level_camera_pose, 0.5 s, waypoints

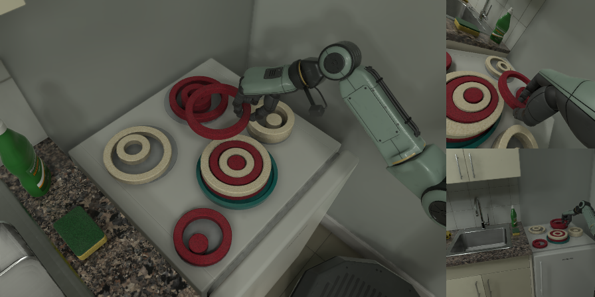R 83 649 572, -19 98 8, -95 -21 24, 3, tips 20 42 148, 21 74 150, 8 54 77, -13 50 68. Base. Camera 1614, 3 81 58, 100 -3 0
R521662393481598508405479524003t500500500i500500500m500500500r500500500 B500500500

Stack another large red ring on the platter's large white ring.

R532665370481598505402481508000t501507498i502491498r499502499
